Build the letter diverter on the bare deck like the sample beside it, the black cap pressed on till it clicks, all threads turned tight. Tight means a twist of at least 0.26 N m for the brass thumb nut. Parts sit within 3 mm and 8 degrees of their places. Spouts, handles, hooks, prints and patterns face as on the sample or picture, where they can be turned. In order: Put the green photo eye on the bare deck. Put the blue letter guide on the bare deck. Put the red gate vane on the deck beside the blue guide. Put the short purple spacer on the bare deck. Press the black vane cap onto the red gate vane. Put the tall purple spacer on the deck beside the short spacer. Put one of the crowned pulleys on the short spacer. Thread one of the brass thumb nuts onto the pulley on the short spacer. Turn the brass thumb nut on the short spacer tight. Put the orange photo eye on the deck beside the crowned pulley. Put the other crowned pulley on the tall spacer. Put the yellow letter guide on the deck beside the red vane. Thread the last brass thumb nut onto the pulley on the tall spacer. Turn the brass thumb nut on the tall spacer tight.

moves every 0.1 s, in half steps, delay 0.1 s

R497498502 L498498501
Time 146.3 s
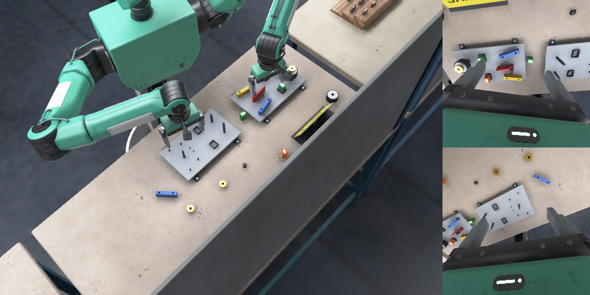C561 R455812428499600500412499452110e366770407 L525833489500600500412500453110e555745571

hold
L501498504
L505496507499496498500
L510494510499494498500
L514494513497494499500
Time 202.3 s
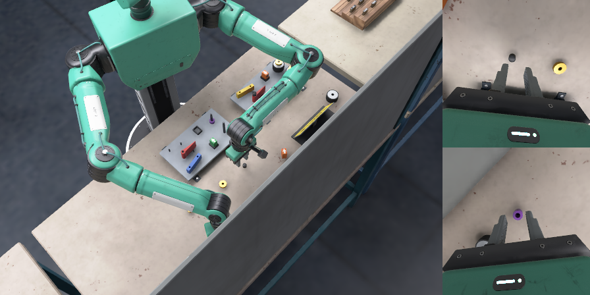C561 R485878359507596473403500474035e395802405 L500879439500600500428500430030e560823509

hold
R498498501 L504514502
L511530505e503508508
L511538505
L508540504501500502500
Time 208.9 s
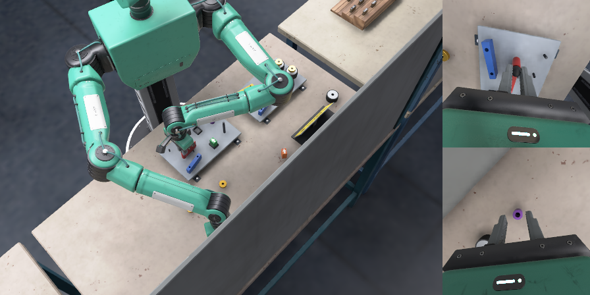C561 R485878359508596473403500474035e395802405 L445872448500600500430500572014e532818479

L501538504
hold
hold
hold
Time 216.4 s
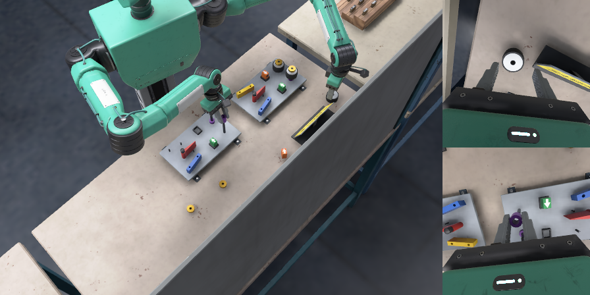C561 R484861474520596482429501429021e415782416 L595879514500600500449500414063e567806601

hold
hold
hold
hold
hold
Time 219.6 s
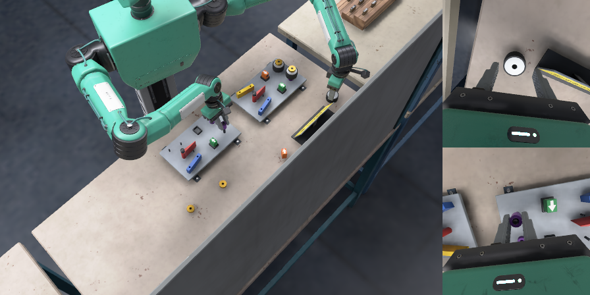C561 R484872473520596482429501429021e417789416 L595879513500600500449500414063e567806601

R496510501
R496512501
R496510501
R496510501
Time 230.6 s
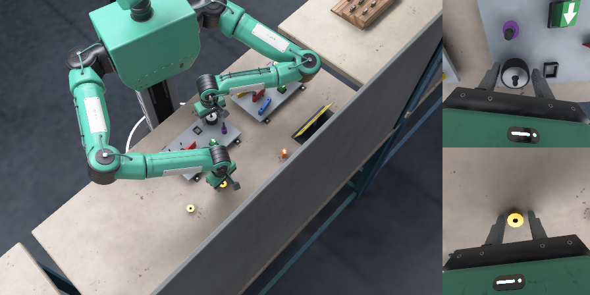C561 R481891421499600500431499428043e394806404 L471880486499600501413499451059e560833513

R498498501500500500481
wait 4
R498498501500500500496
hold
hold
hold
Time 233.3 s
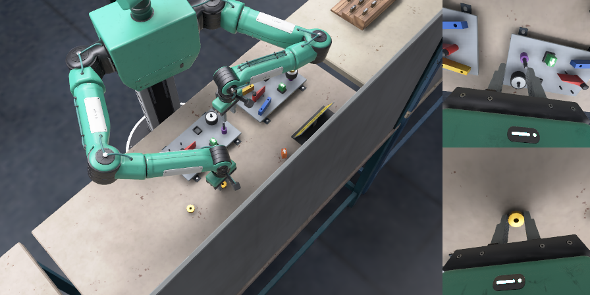C561 R481891421499600500431499428028e394806405 L497858473498600501441500419038e570817528

L591500449499454498500
R497494499 L588506451499454498500
R498474501 L586518452501454497500
R496452505 L583530455501458497500
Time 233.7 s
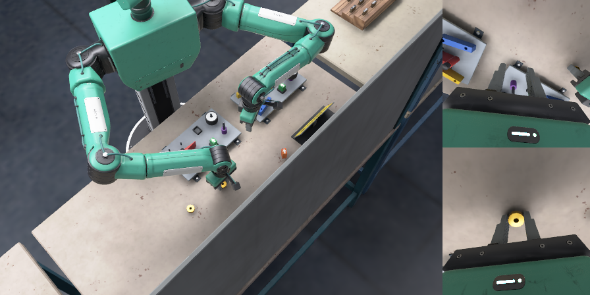C561 R481890421499600500431499428028e394805404 L515859463499600500469500405038e572817535

R495434518499498498500 L580544457499460498500
R491426536500494500500 L574550459499460498500e500516507
R488438560500482500500 L563550464499462498500e498516501
R486456578500470500500 L552544469499466498500e497514495
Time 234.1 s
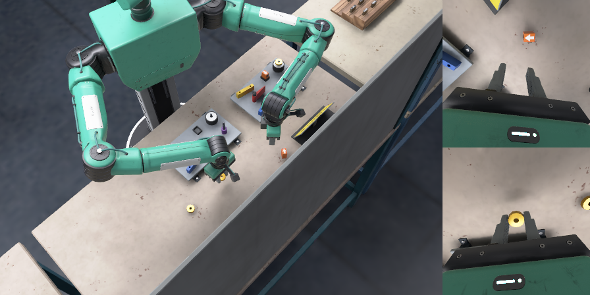C561 R480876426500600499434499425028e392796404 L533869453499600501500501400038e572820537

R483472592500468500500 L534540479499480498500
R484478596500468500500 L521534488
R482482600500468500500 L508520494
R482482600500468500500e534484513
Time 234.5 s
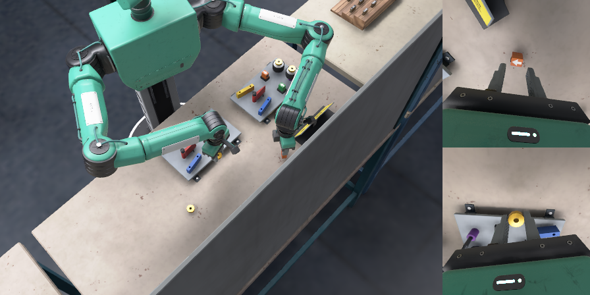C561 R477870446500600499454499411028e397793406 L540877449499600500513500401038e572823537

R481482599500468500500e539482517
R482482597500468500500 L497498502
R484482599500468500500
R485482593500468500500
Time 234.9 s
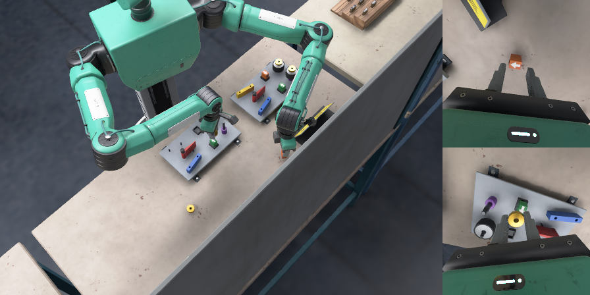C561 R473866468500600498478499403028e406789410 L540878449500600500513500401038e572823537

R485488576500472500500
R488496560500476500500
R491506540
R492514527500496500500
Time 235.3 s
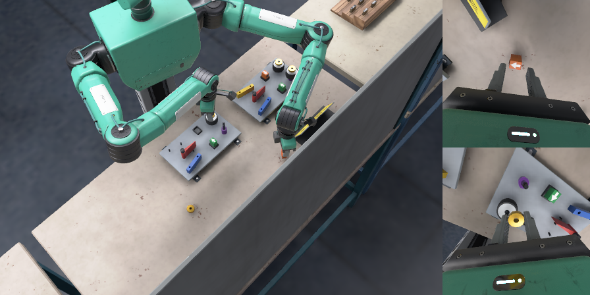C561 R471865484501600498497498400028e414789415 L540878449500600500513500401038e571823537

R495510513
hold
R498498501
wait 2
R498502501
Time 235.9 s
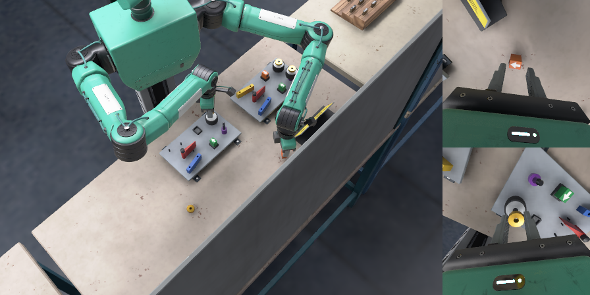C561 R471867486501600498498498400028e416790415 L540878449500600500513500401038e571823537

R499506503
R498508504
R497510502
R498510501
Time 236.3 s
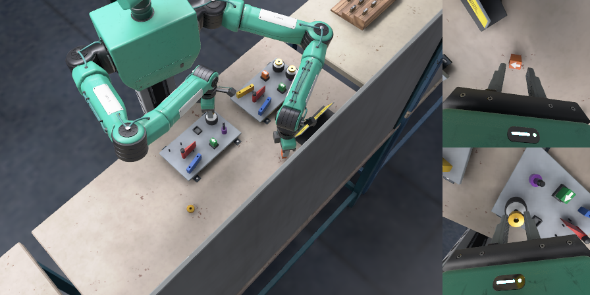C561 R471868486501600498498498400028e417791415 L540878449500600500513500401038e571823537

R497508499
R497508499
R498508501
R498508501
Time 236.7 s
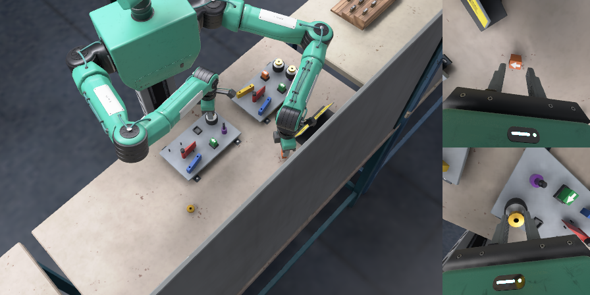C561 R471871486501600498498498400028e417792415 L540878449500600500513500401038e571823537

R498508501
hold
hold
hold
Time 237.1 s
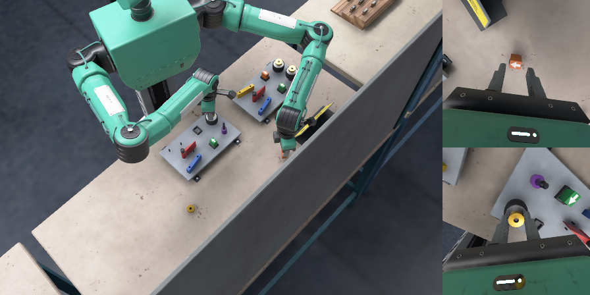C561 R471872486500600498498498400028e417793415 L540878449500600500513500401038e571823537

R498502501502550499500e500502500
R498502501502598499500
R497502502502614499500
R497502502502616499500e500504500
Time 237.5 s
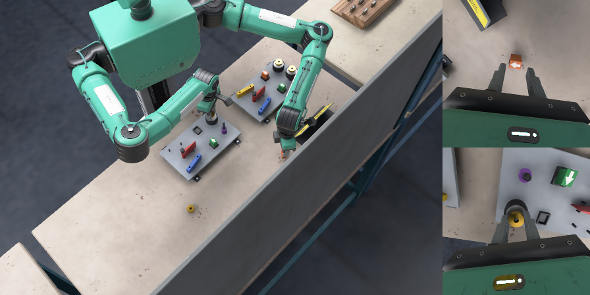C561 R471872486500600498443499418027e417793415 L540878449500600500513500401038e571823537

R499502503501618497500
R499502503502616496500
R499502503502616496500
R499502503502616496500e496502498
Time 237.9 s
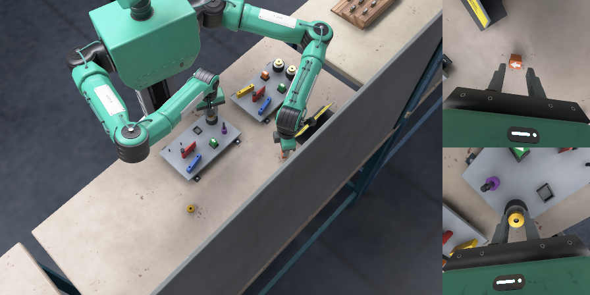C561 R471872486499600498400499502027e418793416 L540878449500600500513500401038e571823537

R499502503502618496500
R499502503502618496500
R501502502502616496500
R501502502499618496500
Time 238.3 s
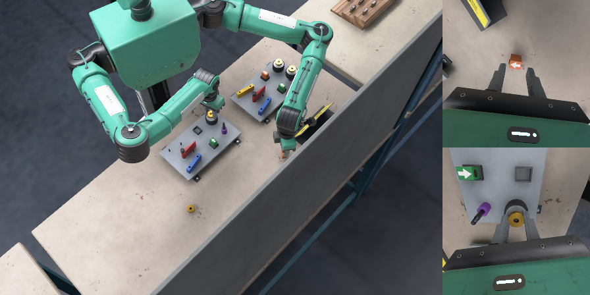C561 R471872486499600499438500579027e417793416 L540878449500600500513500401038e571823537

R501502502499616496500e499500498
R500502500499618496500
R500502500501616497500
R500502500501616497500
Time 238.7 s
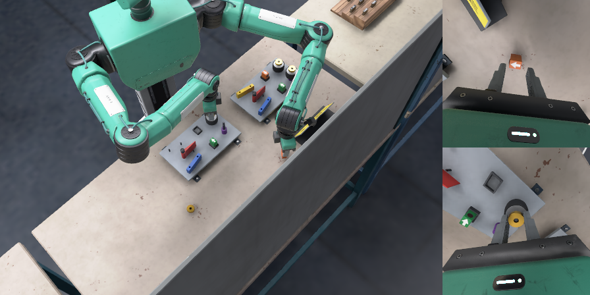C561 R471872486499600499522501598027e417794415 L540878449500600500513500401038e571823537

R500502500499618496500e500500500
R500502500499618496500
R500502500501614497500
R499502498501616497500
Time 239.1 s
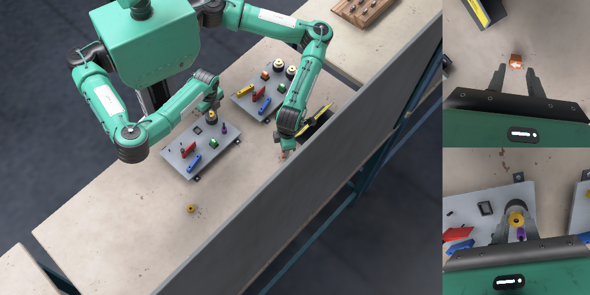C561 R471872486499600499589501545027e417794415 L540878449500600500513500401038e571823537

R499502498501616497500e497500499
R499502498501610497500
R499502498501570497500
hold
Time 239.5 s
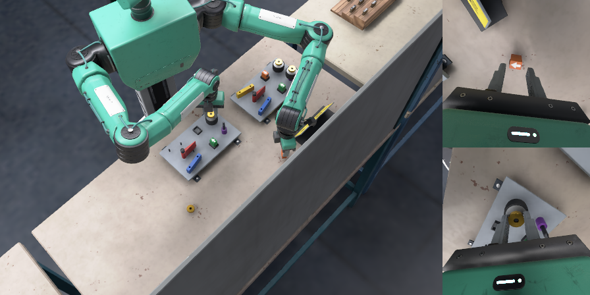C561 R471872486499600499599501485027e417794415 L540878449500600500513500401038e571823537

hold
hold
R498500501499500498510
R498498501499498498500
R498498501501484497500
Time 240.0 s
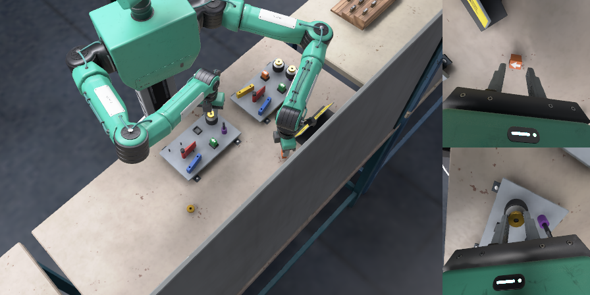C561 R471872486499600499599501484037e417794415 L540878449500600500513500401038e571823537

R497498502501464497500
R497498502500430500500
R498498501498400501500
R498498501498386501500
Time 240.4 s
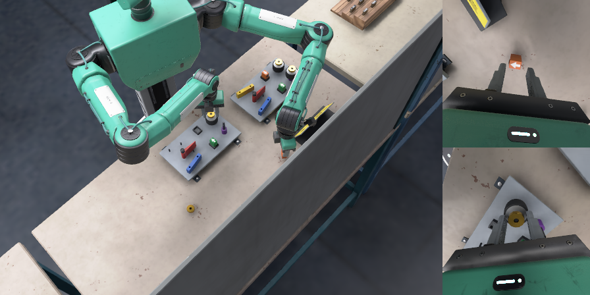C561 R471872486500600499594500534037e417794415 L540878449500600500513500401038e571823537

R498498501498384501500e500496500
R497498499500382500500
R496498501500384500500
R497500502498382501500
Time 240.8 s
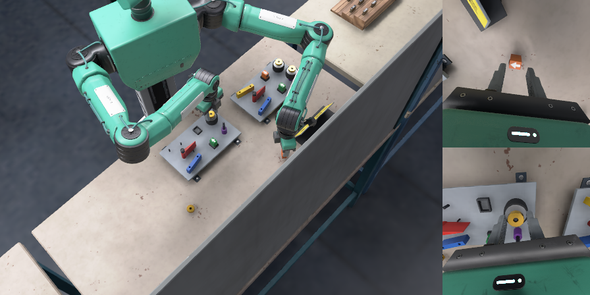C561 R471872486500600499544501590037e417794415 L540878449500600500513500401038e571823537

R498500501498382501500e500494500
R498498501498384501500
R498498501500384500500
R497498499500384500500
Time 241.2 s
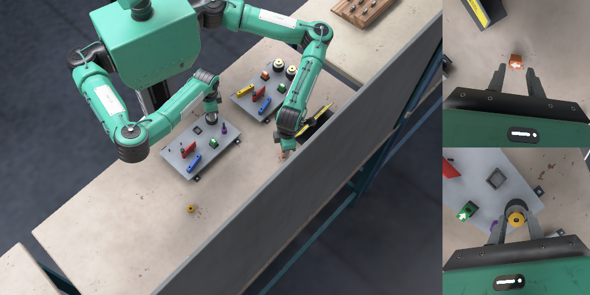C561 R471872486500600498457502590037e417793415 L540878449500600500513500401038e571823537

R497498499498384501500
R497500502498384501500
R497500502498382501500
R497498499498384501500e501498502
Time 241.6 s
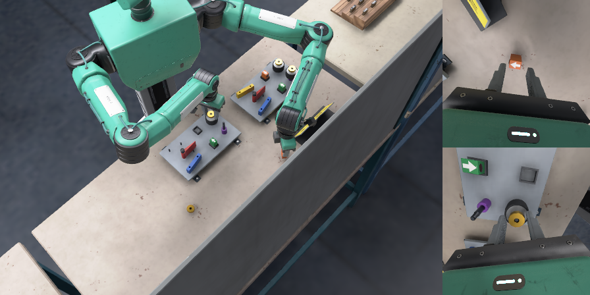C561 R471872486500600499403501523037e417794415 L540878449500600500513500401038e571823537

R497498499498384501500
R498498501498384501500
R497500502499382503500
R498498501499382503500
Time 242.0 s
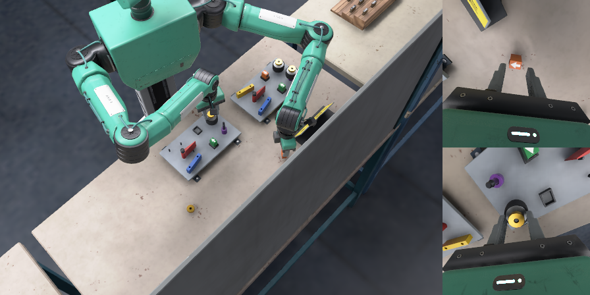C561 R471872486500600498421499439037e417793415 L540878449500600500513500401038e571823537

R498498501498384501500
R496498501500384500500e498498501
R496498501498384501500
R497498499498384501500
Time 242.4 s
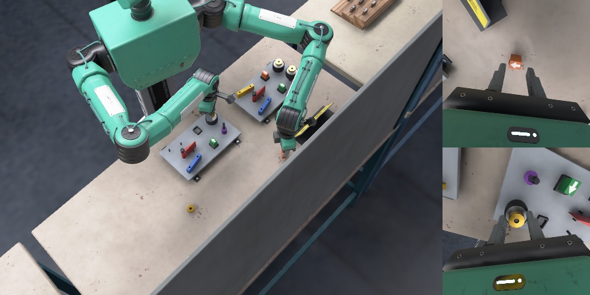C561 R471872486500600499509499400037e417793415 L540878449500600500513500401038e571823537

R498500501498392501500
R498500501500434500500
R498498501500476500487
hold
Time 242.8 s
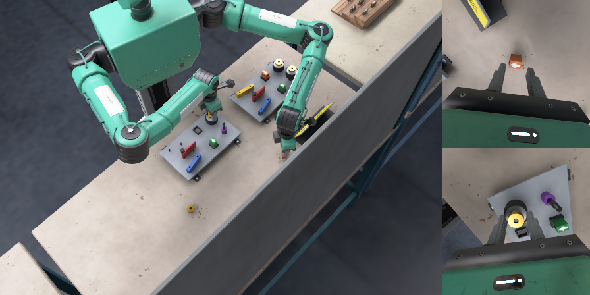C561 R471872486500600499557499418036e417793415 L540878449500600500513500401038e571823537

hold
hold
R497498499500504500496
R497498499500518500500
R497498499500536500500
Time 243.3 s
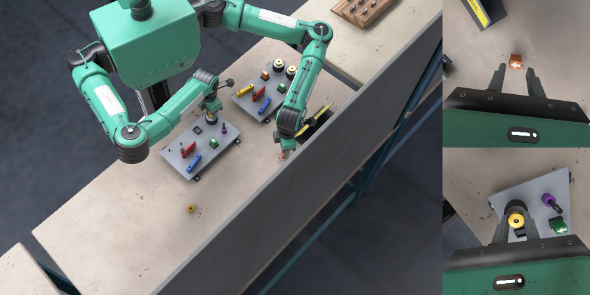C561 R471872486500600499554499416027e417793415 L540878449500600500513500401038e571823537

R497498499500570500500e501498502
R497498499501602497500
R497498499501616497500
R498498501502616499500
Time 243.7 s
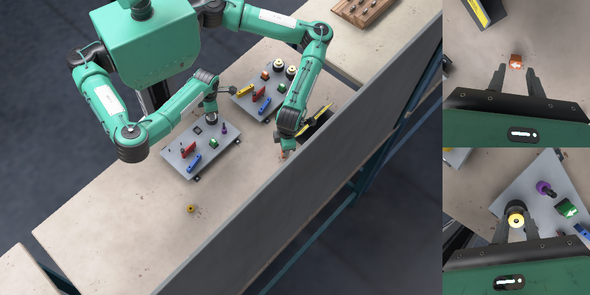C561 R471872486500600499488499401027e417793415 L540878449500600500513500401038e571823537

R498498501501616497500e501500502
R498498501501618497500
R498498501501616497500
R498498501501618497500e495498496
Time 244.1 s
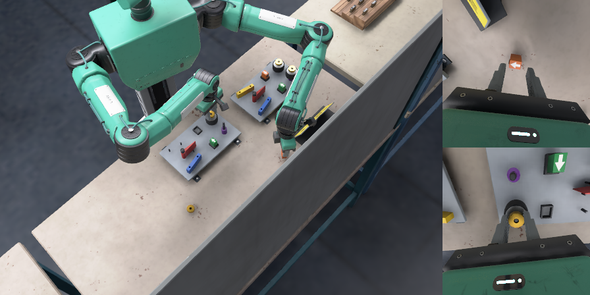C561 R471872486499600498415498447027e417793416 L540878449500600500513500401038e571823537

R498498501502618496500
R498498501501618494500
R498498501501616494500
R498498501501616497500
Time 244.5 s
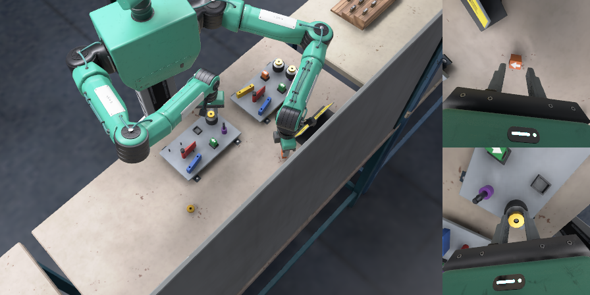C561 R471872486499600499405500533027e417794415 L540878449500600500513500401038e572823537

R498498501501616497500
R498498501499618496500e496496498
R498498501499618496500
R500498500499616496500
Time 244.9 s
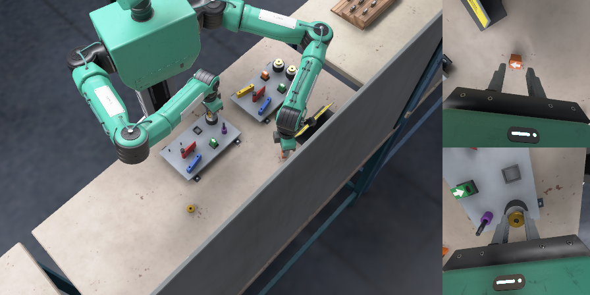C561 R471872486499600499456500590027e417794415 L540878449500600500513500401038e572824537

R500498500499616496500
R500498500499616496500
R500498500501618497500
R500498500501618497500e500498500
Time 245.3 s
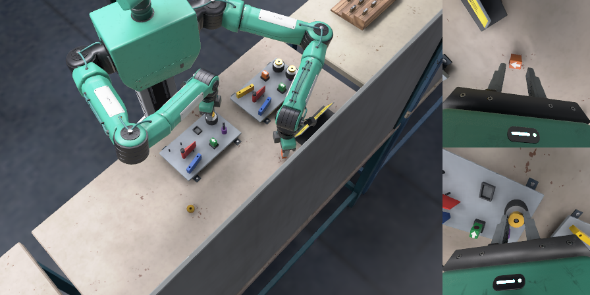C561 R471872486500600499551501586027e417794415 L540878449500600500513500401038e572824537

R500498500501618497500
R500500500501618497500
R500500500501616497500
R500498500501608497500
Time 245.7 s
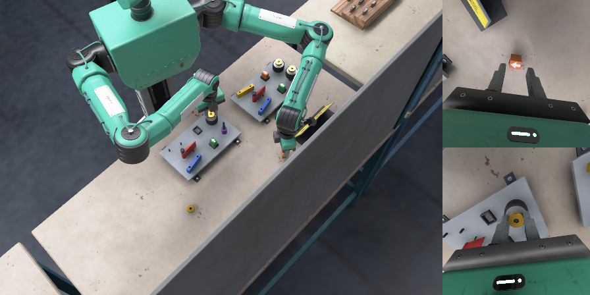C561 R471872486499600499599501513027e417794415 L540878449500600500513500401038e571823537

R499498498501568497500
hold
hold
hold
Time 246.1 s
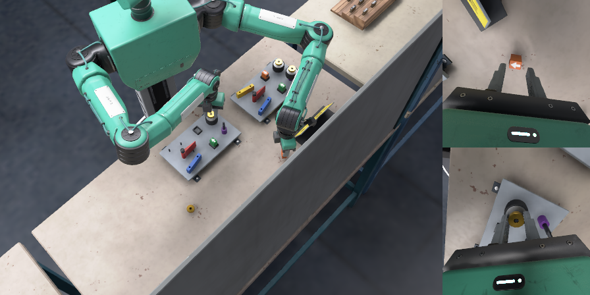C561 R471872486499600499599501483027e417795415 L540878449500600500513500401038e571823537

R499498498498500497510
hold
hold
R497500502
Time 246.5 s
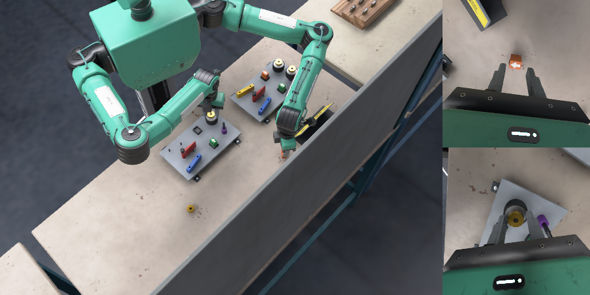C561 R471872486500600498599500483037e417795415 L540878449500600500513500401038e571823537

R497500502500490500500e501496502
R497498502500476500500
R498498501500448500500
R497498499500412500500
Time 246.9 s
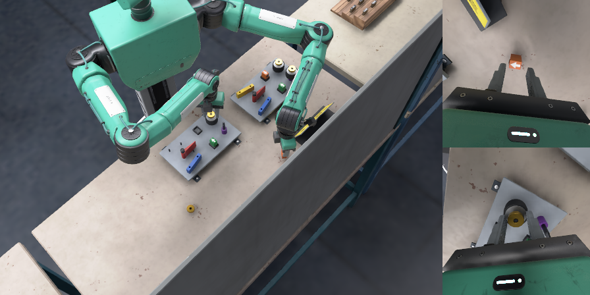C561 R471872486500600498600500496037e417794415 L540878449500600500513500401038e571823537

R497498499498390501500
R498498501498384501500
R498500501498382501500e501496502
R497500502498384501500
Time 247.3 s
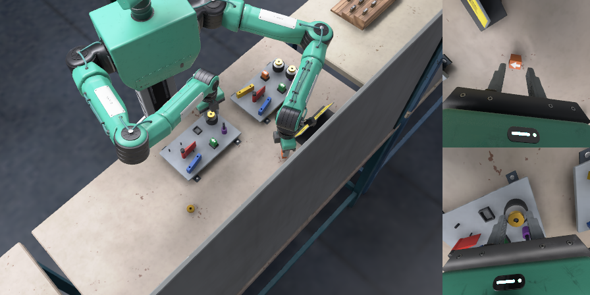C561 R471872486500600499571501571037e417794415 L540878449500600500513500401038e571823537

R497498502498382501500
R496498501501382502500
R497498499501382502500
R498498501498384501500
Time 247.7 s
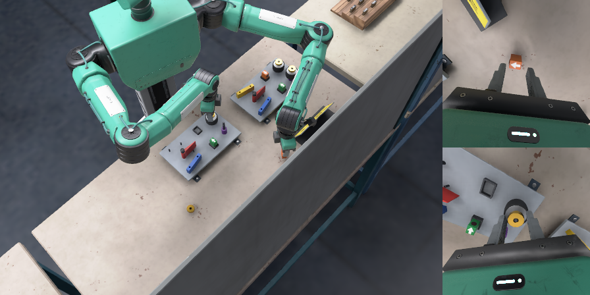C561 R471872486500600499477501597037e417794415 L540878449500600500513500401038e571823537

R498498501498384501500e500494500
R498498501498384501500
R497498502500384500500
R496500501500382500500
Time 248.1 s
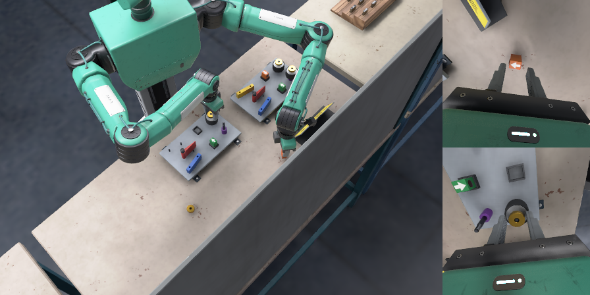C561 R471872486500600498416501555037e417793415 L540878449500600500513500401038e571823537

R497500499498382501500
R498498501498382501500e501496502
R498498501498382501500
R497498502498382501500
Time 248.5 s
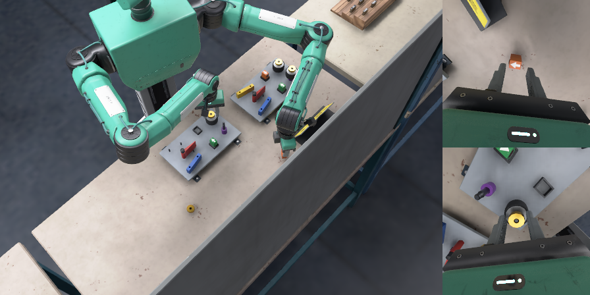C561 R471872486501600499405500468037e417793415 L540878449500600500513500401038e571823537

R496498501498382501500
R497498499498382501500
R498500501499384503500e499496498
R498500501499384503500
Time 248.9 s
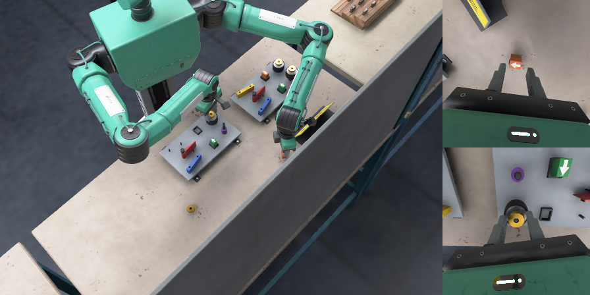C561 R471872486500600499476499403037e417793415 L540878449500600500513500401038e571823537

R498498501498384501500
R496498501498384501500
R496498501498408501500
R498498501500458500500
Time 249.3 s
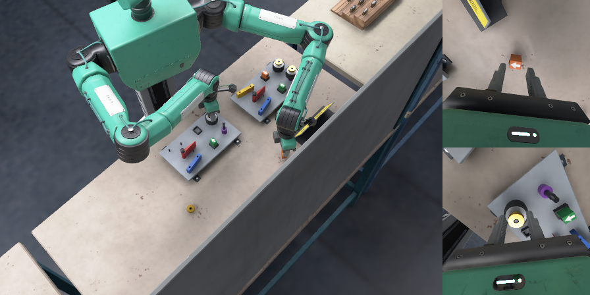C561 R471872486500600499549499413037e417793415 L540878449500600500513500401038e571823537

R498498501500490500487
hold
hold
hold
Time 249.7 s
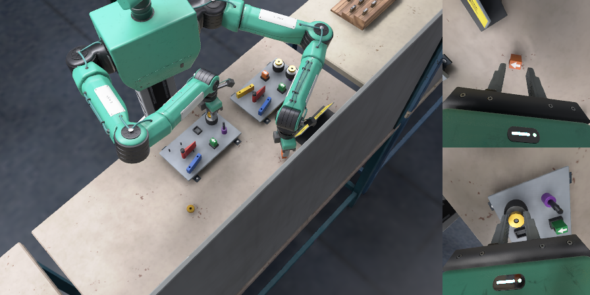C561 R471872486500600499558499419027e417793415 L540878449500600500513500401038e571823537

R497498499499510498496
R497498499499524498500
R497498499502552499500
R497500499501588497500e501500502
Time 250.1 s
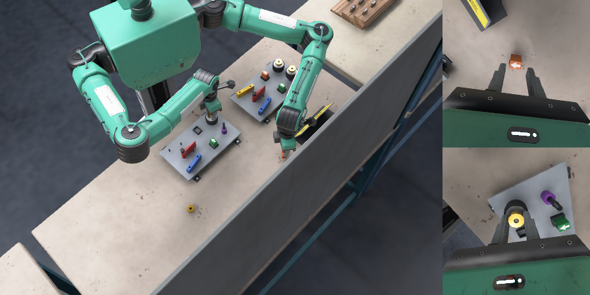C561 R471872486500600499531499405027e417794415 L540878449500600500513500401038e571823537

R497500499501610497500
R498500501501616497500
R498500501501618497500e501502502
R498500501501618497500
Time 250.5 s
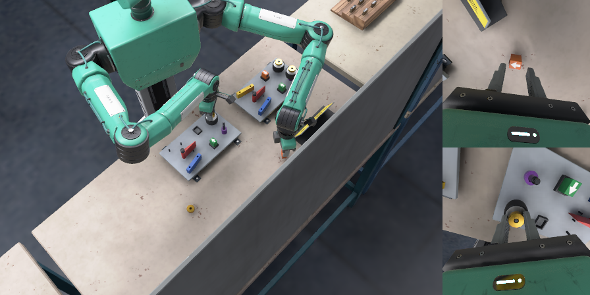C561 R471872486500600499446499416027e417793415 L540878449500600500513500401038e571823537

R498500501501618497500
R498500501501616497500e495498496
R498500501501618497500
R498500501499616496500
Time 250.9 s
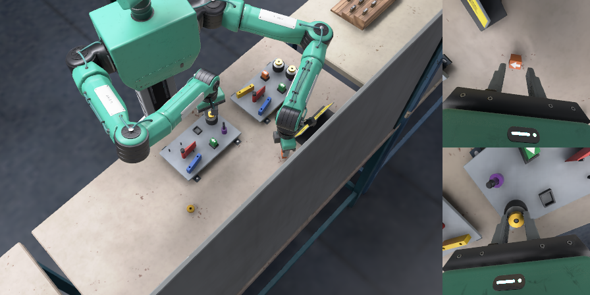C561 R471872486499600499401499489027e417793416 L540878449500600500513500401038e571823537

R498500501499616496500
R498500501501618494500
R498500501501616494500
R498500501499616496500
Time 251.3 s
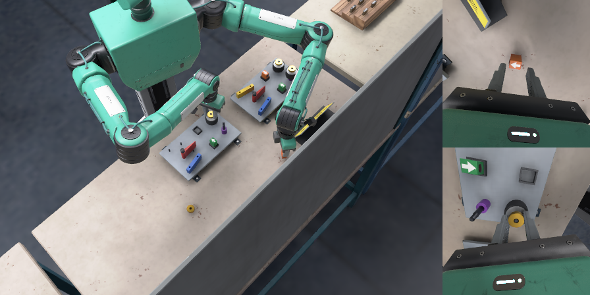C561 R471873486499600499421500562027e417794415 L540878449500600500513500401038e572823537

R498500501501618497500e501500502
R498500501499616496500
R500500500499618496500
R500500500501616497500
